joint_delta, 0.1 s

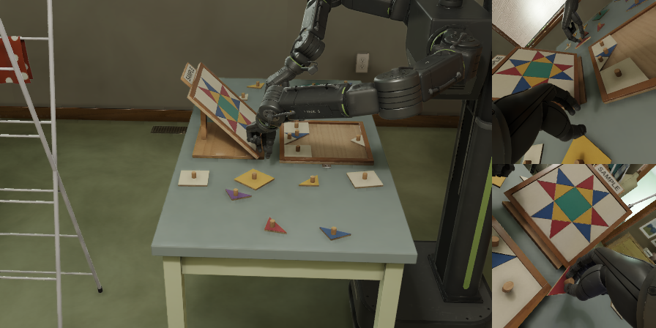R joints 101 32 -116 115 49 -60 87, 512 -59 62, 0 0 -100, 98 20 0, 6, tips 12 29 104, 20 48 105, 6 48 106, -8 34 53, -18 33 48. L joints 93 57 -108 88 123 -48 -52, 544 242 55, -1 -1 -100, -39 92 -1, 24, tips 12 -21 105, 20 -57 105, 6 -58 105, -8 -34 55, -18 -32 50. Torso joints 647. Base. Camera 540 1665 797, 3 -88 -48, -100 -4 0

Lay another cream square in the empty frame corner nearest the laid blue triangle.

R489380522497503423600494t500504499i500500500m500498499r500500500l500500500 L524428446373432602748500t500501500i500500500m500500500r500500500l500500500 T501 B500500500
